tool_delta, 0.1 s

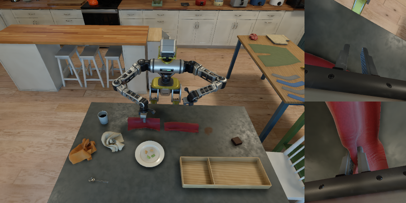R -76 1169 1024, 0 100 0, -12 0 -99, 11. L 285 1039 1097, -6 87 49, 98 -4 19, 26. Base. Camera 1210, -1 68 73, 100 1 0

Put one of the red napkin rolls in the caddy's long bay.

R500497480501499500497 L500500500 B500500500
